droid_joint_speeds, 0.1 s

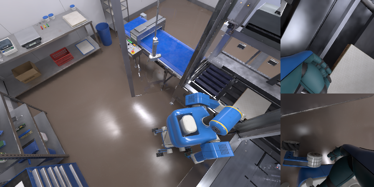R joints -12 10 -8 38 41 -43 98, 128 -223 427, 21 71 -67, -61 -44 -65, 96, tips 15 -12 123, 21 106 124, 4 106 125. L joints 63 6 -59 26 28 -51 -114, 785 119 832, 90 31 -31, 29 10 95, 6, tips 21 -44 81, 20 -64 125, 4 -66 126. Torso joints 668. Base. Camera -508 -176 2336, 4 46 -89, 99 -14 -3

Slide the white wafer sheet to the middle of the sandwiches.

[0.00, 0.00, 0.00, 0.00, 0.00, 0.00, 0.00, 0.00, 0.000, 0.000, 0.000, 0.000, 0.000, 0.000, 0.000, 0.000, 0.000, -0.01, 0.01, -0.01, 0.03, -0.01, -0.02, 0.02, 0.91, 0.000, 0.000, 0.000, 0.007, -0.012, 0.000, 0.000, 0.000, 0.000, 0.000, 0.000, 0.000, 0.00]
